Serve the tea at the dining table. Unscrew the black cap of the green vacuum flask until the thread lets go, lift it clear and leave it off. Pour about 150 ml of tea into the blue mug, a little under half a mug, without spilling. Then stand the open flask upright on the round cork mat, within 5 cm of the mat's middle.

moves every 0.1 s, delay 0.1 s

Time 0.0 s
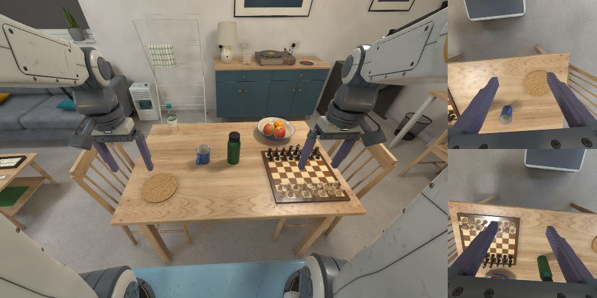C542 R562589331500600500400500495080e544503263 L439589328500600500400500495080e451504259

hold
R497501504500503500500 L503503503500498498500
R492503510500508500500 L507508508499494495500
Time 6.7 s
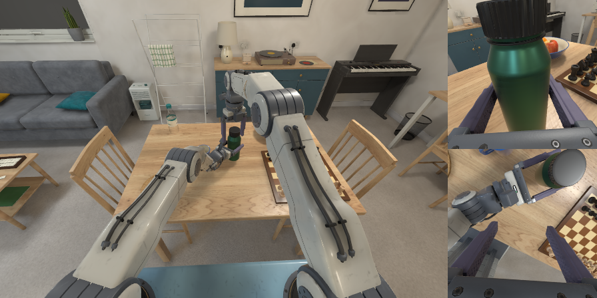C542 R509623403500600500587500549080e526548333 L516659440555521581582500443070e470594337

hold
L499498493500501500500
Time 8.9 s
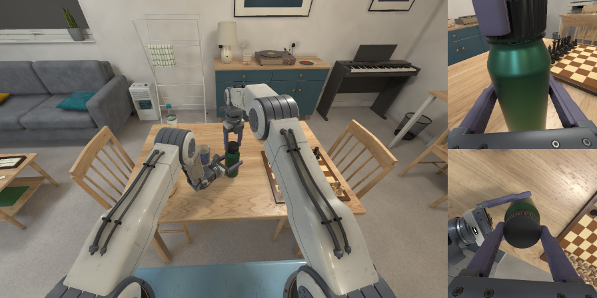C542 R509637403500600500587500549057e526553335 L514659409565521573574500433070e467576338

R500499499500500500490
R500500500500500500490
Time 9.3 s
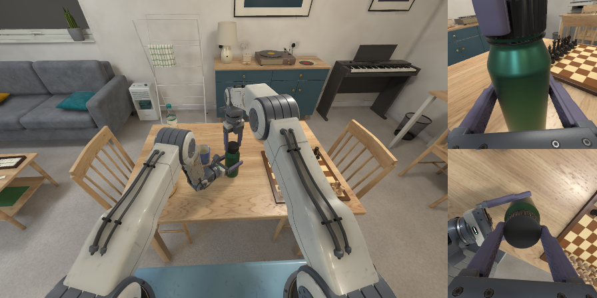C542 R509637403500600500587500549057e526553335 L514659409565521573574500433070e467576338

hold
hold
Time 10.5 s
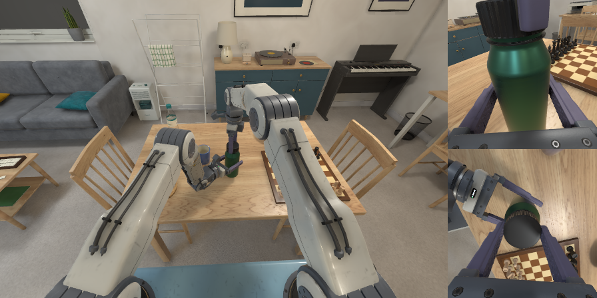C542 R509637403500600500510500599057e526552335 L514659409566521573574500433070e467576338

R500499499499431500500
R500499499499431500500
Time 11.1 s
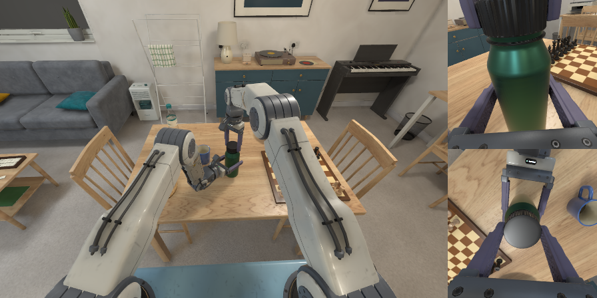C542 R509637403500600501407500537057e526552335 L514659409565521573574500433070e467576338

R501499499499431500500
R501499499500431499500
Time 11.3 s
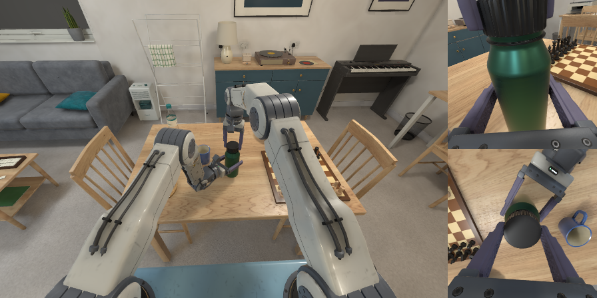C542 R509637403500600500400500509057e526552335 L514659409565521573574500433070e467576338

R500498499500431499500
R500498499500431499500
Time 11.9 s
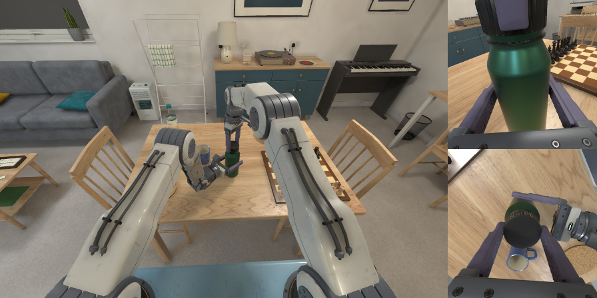C542 R509636403499600500455500411057e526552335 L514659409565521573574500433070e467576338

R501498500500431499500
R500498500500431499500
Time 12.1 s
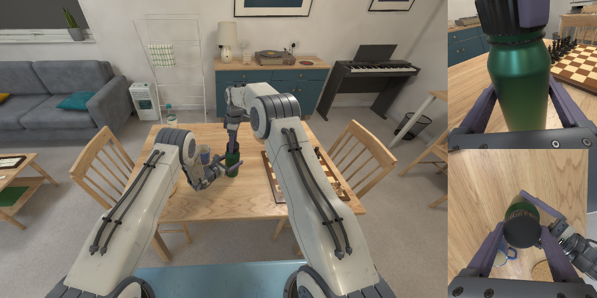C542 R509636403500600500493500400057e526552335 L514659409565521573574500433070e467576338

R500498500500431500500
R500498500500431500500
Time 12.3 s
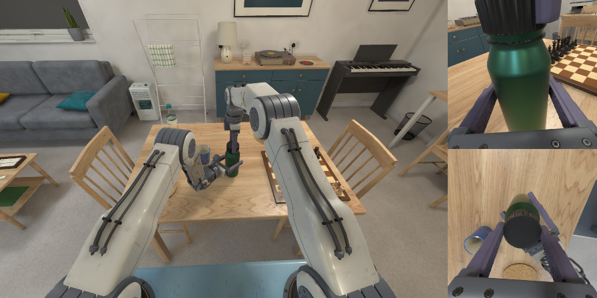C542 R509636403500600500533500405057e526552335 L514659409565521573574500433070e467576338

R501498500500431500500
R501498500500433500500
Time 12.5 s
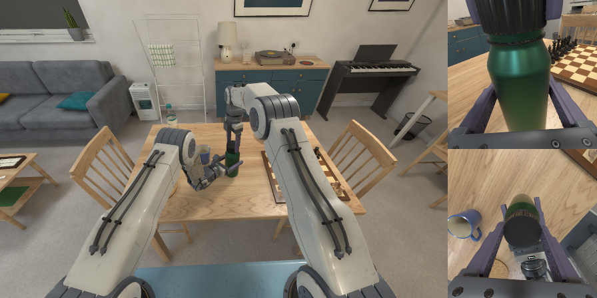C542 R509636403500600500567500426057e526552335 L514659409565521573574500433070e467576338

R500498500500442500500
R500499499500455500500
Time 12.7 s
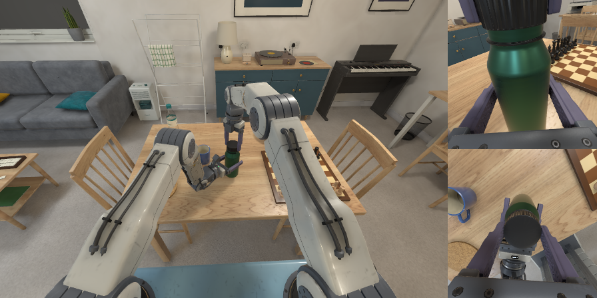C542 R509636403500600500589500454057e526552335 L514659409565521573574500433070e467577338

R500500499500472500500
hold
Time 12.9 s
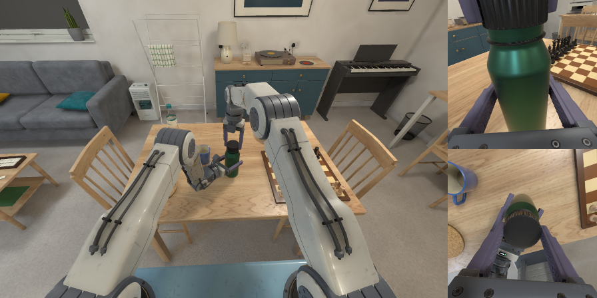C542 R509636403500600500596500473057e526552335 L514659409566521573574500433070e467577338

R500500500
hold
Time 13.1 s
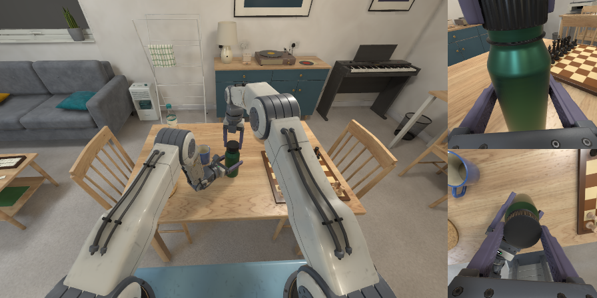C542 R509636403500600500597500477057e526552335 L514659409565521573574500433070e467577338

hold
hold
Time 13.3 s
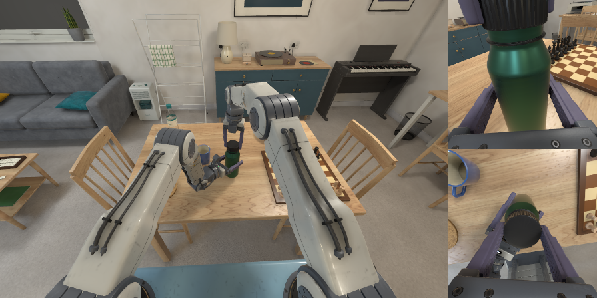C542 R509636403500600500597500477057e526552335 L514659409566521573574500433070e467577338

R500494500
R501488498
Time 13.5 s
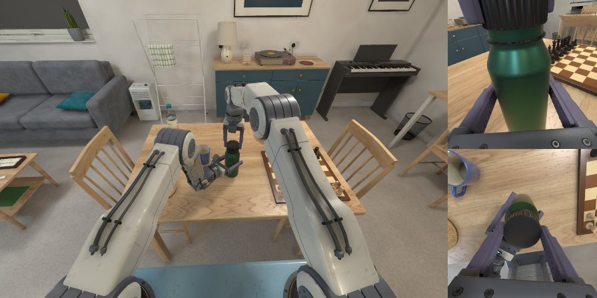C542 R509635403500600500597500477057e526552335 L514659409566521573574500433070e467577338

R505481493 L499497500
R511479484500501500500 L497495501
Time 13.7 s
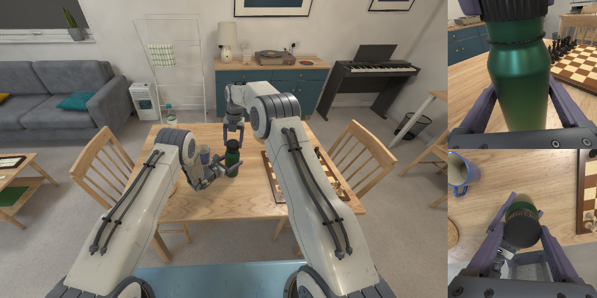C542 R509633403500600500597500477057e526550334 L514659409566521573574500433070e467576338

R521483471500503500500 L490494506499500499500
R530489458499505500500 L482494511495499496500
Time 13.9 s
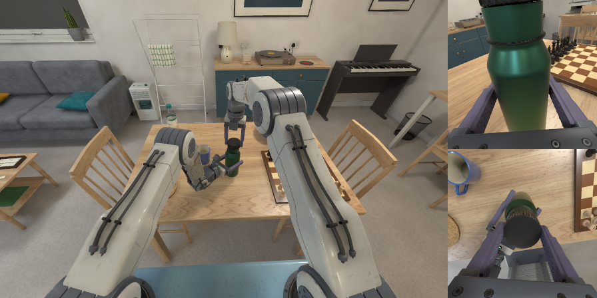C542 R512629399500600500597500476057e528544331 L513658409566521573574500433070e466576338

R535498450500506500500 L478495513494500494500
R538505446500507500500 L477499513491500490500
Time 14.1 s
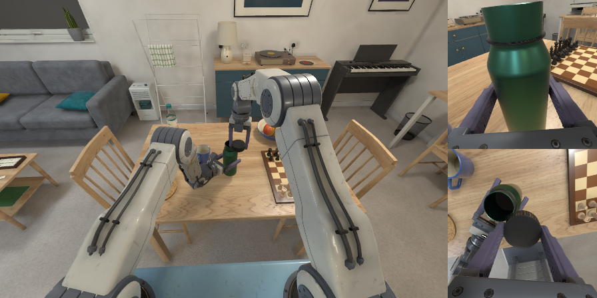C542 R517629392500600500596501473057e531535325 L510657411566521572574496433070e463576338

R538515446500507499500 L479504512488500487500
R537524448499507499500 L483506510486500485500
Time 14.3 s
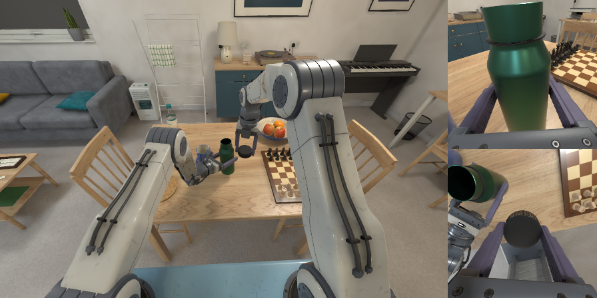C542 R524630383500600501595501469057e534528320 L506658414568521570573486434070e459577339

R532536454499506500500 L486505508485500484500
R527545462499506500500 L488505507485500484500
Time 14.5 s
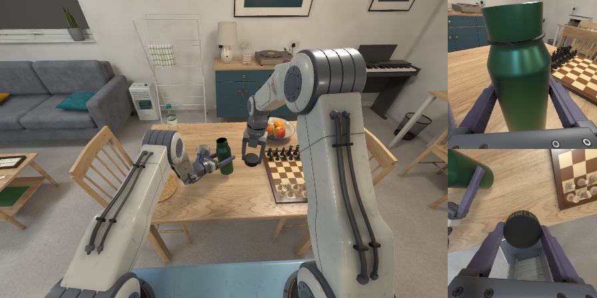C542 R531637373500600500593500464057e537526318 L503659415570520568571470436070e457580339

R520555471 L489505507485499483500
R514561479500503500500 L489505506485499483500
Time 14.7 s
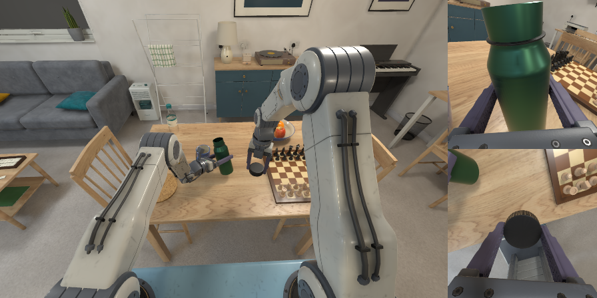C542 R534644369500600500593500462057e539527319 L501660416572520567568461438070e454582340

R509565486 L490506506485500483500
R506567492 L490506505485500483500
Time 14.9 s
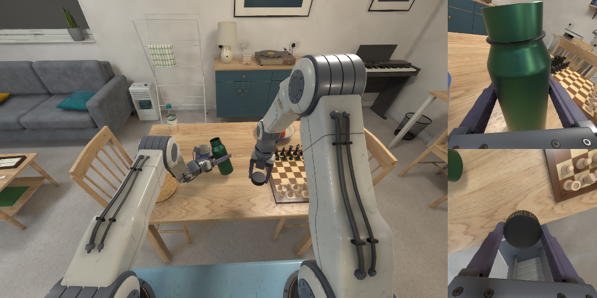C542 R536655367500600500592500461057e539532324 L500661417573518566564449442070e453585340

R503569495 L491506505485500483500
R502568498 L493507504485500484500
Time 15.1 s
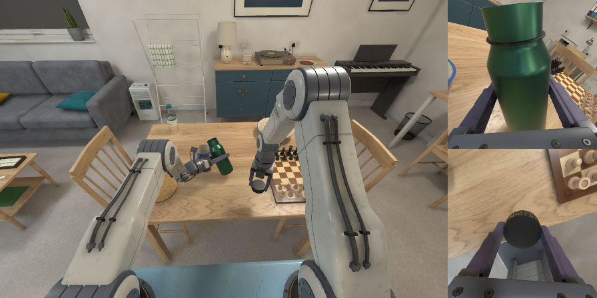C542 R536670366500600500592500461057e539539330 L498663418576516564557436448070e451589340

R501561498 L494506503485500484500
R500552499 L496505502486500484500
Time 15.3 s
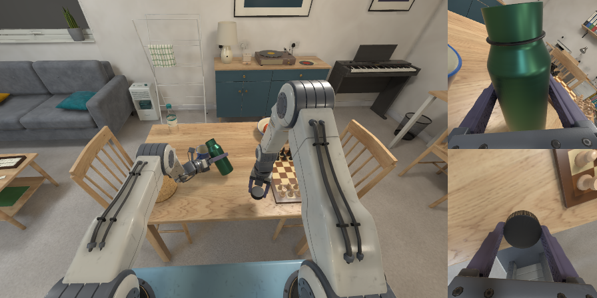C542 R536678365500600500592500461057e539547335 L497664419577515562552429453070e449592339

R500538499 L498502500486500485500
R500525500 L499498500488499486500
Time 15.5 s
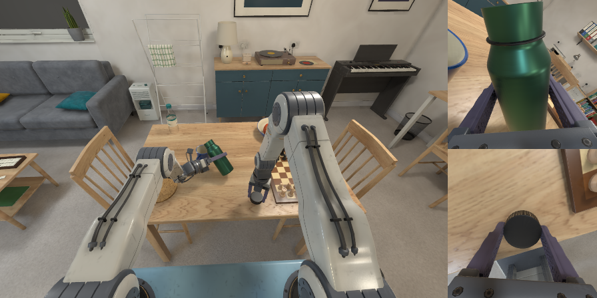C542 R536685365500600500592500461057e539554338 L497665419578513561545421459070e449595339

L500495500489499488500
R500505500 L500494500490500489500
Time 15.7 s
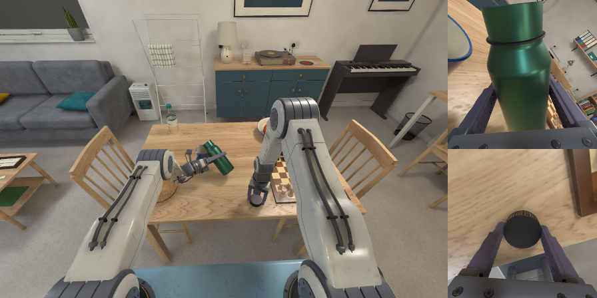C542 R536688365500600500592500461057e539556338 L497664419578511561539415464070e448596339

L500495500492500492500
R500500500500500500523 L500496500495500495500
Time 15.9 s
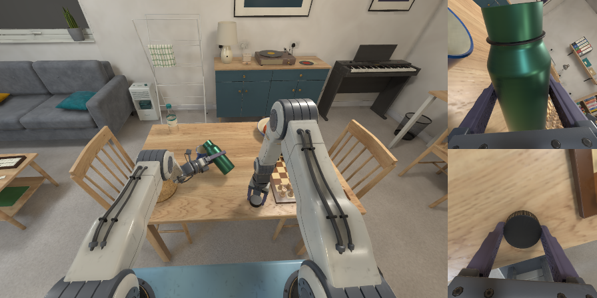C542 R536689365500600500592500461057e539556339 L497663419579510560535411469070e448597339

L500497500
R500498500
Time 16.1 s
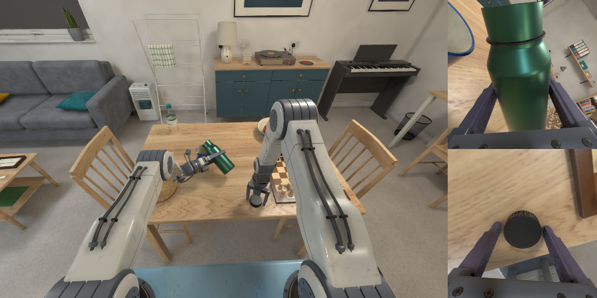C542 R536689365500600500592500461080e539556339 L497663419579510560533410470070e448596339

R500489500
R500478499
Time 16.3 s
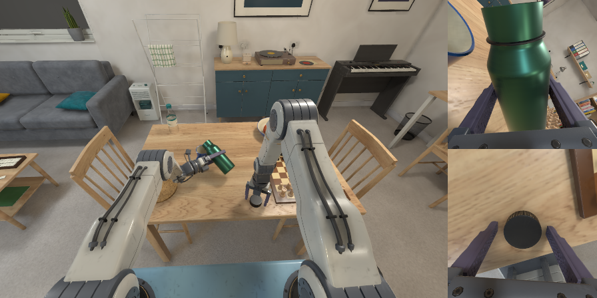C542 R536688365500600500592500461080e539556338 L497663419579510560533410471070e448596339

R500464499
R500457500
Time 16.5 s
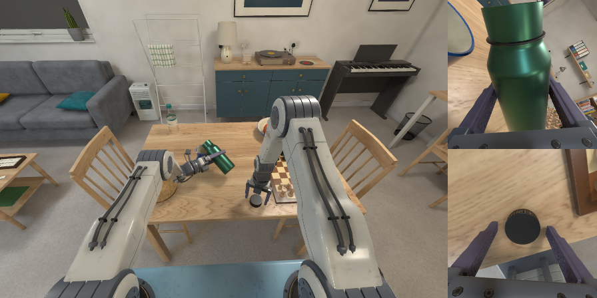C542 R536683365500600500592501461080e539551337 L497663419579510560533410471070e448596339

R500460500 L500499500499500499500
R500470500
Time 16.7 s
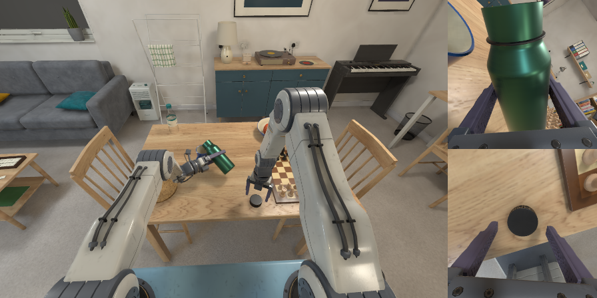C542 R536675365500600501592501461080e539545333 L497663419579509560533410471070e448596339

R500483499
hold
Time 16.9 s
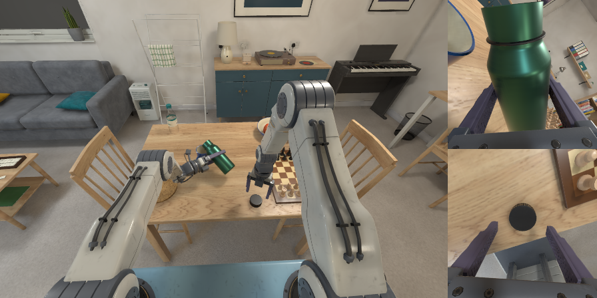C542 R536672365500600501592501461080e539542332 L497663419579509560533410471070e448597339

hold
hold
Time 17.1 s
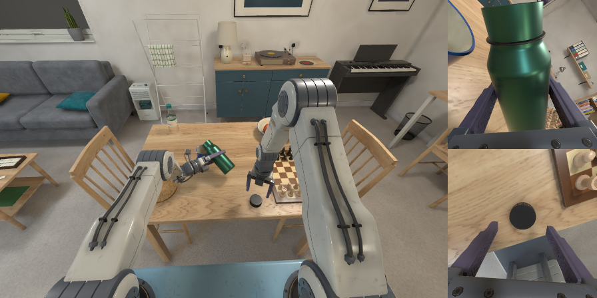C542 R536671365500600500592500461080e539542332 L497663419579509560533410471070e448597339

hold
L499498500499500499500
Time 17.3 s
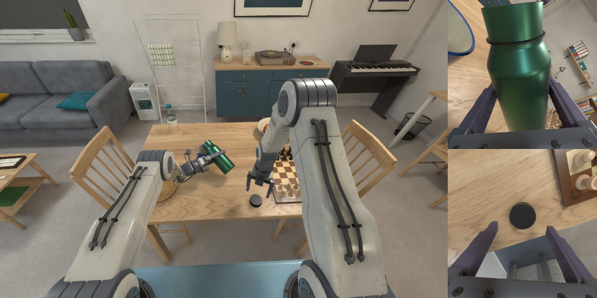C542 R536671365500600500592500461080e539542331 L497663419579509560533410471070e448597339

L499497501498500497500
L499496501496500495500
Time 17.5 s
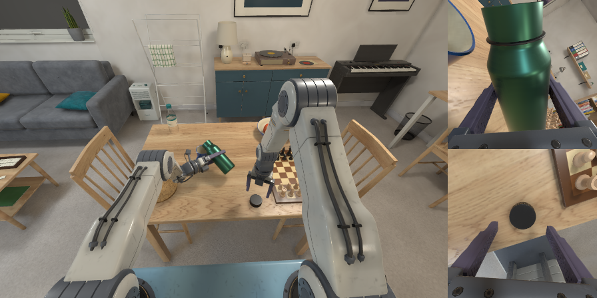C542 R536671365500600500592500461080e539542331 L497663419579509560532410472070e448597339

R500500500 L499495501494500493500
L499494500492500491500
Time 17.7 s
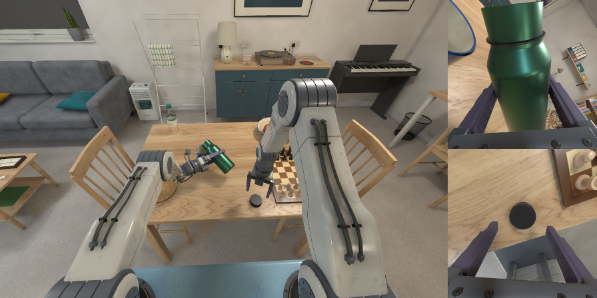C542 R536671365500600500592500461080e539542332 L497662419580508560529408474070e448597339

L500493500492500491500
L500493499492500491500
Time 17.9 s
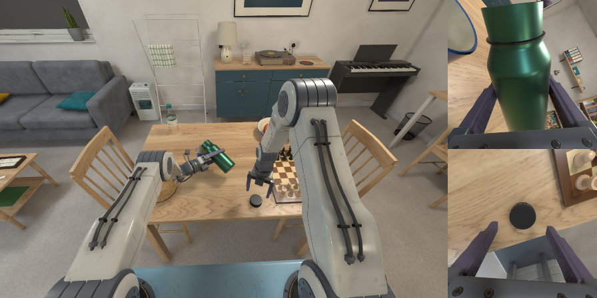C542 R536671365500600500592500461080e539542332 L496662419580507559524405479070e447597339

L500493500493500492500
L500494500494500494500
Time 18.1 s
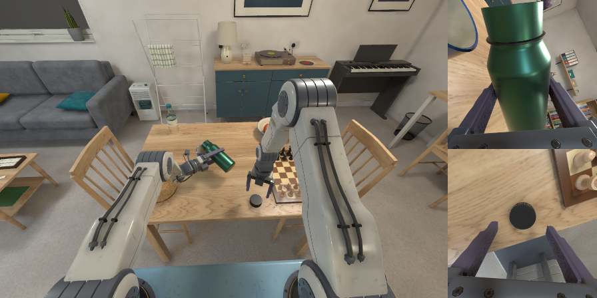C542 R536671365500600500592500461080e539542332 L496661419580505559519403483070e447597339

L500494500496500495500
L500495500497500497500
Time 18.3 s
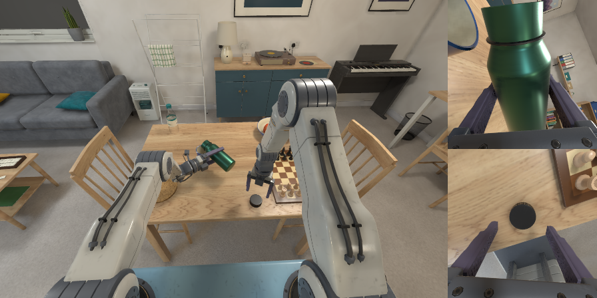C542 R536671365500600500592500461080e539542332 L496660419581505559516402486070e447597339

L500495500498500497500
L500495500498500497500
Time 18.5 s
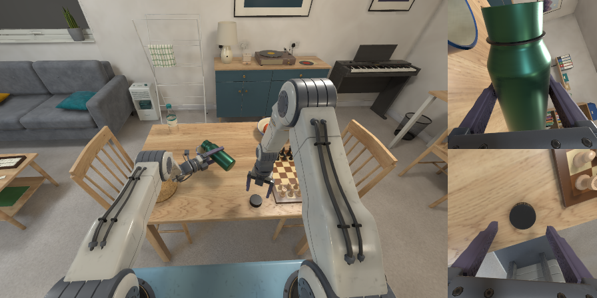C542 R536671365500600500592500461080e539542332 L496659420581504559515402487070e447597339

L500495500497500497500
L500496500497500497500
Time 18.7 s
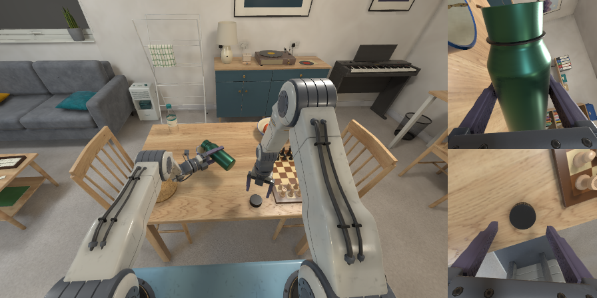C542 R536671365500600500592500461080e539542332 L496659420581504559513402488070e447597339

L500496500497500497500
L500496500497500497500
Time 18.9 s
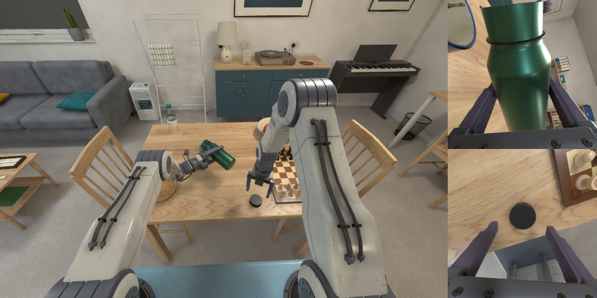C542 R536671365500600500592500461080e539542332 L496658420581503559511401490070e447596339

L500495500498500497500
L500495500498500497500
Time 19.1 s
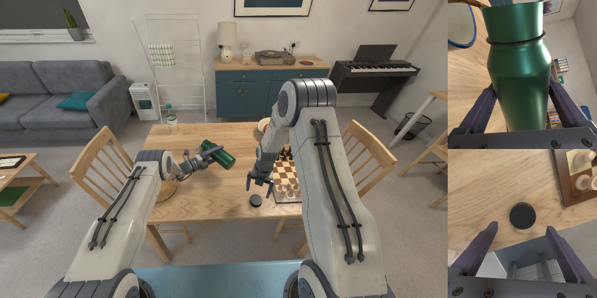C542 R536671365500600500592500461080e539542332 L496657420581503559509401492070e447596339

L500495500498500497500
L500495500497500497500
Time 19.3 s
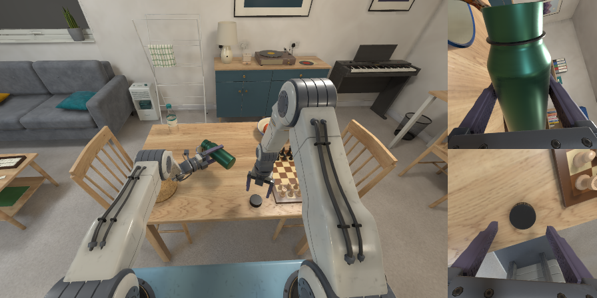C542 R536671365500600500592500461080e539542332 L496657420581502559508401493070e447596339

L500495500497500497500
L500495500497500497500
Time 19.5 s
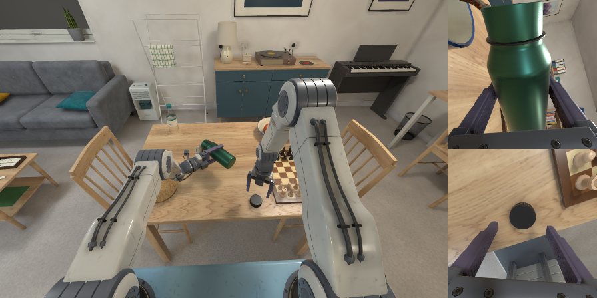C542 R536671365500600500592500461080e539542332 L496656420581502559507400494070e447596339

L499495500498500497500
L499495500498500497500
